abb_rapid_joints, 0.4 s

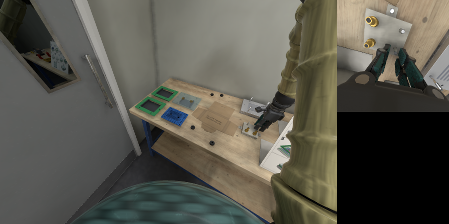R joints 137 4 -38 113 41 -36 54, 593 -551 46, 1 0 -100, 86 -51 1, 24. Torso joints 595. Base. Camera 132 2 597, 72 3 -70, 4 -100 0
MoveAbsJ [136.7,4.1,-37.9,112.6,40.7,-35.9,54.2], vmax, fine, tool0;
g_MoveTo 23.9;
Set_torso [594.5];
Set_base [0.0,0.0,0.0];

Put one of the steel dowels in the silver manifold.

g_MoveTo 0.0;
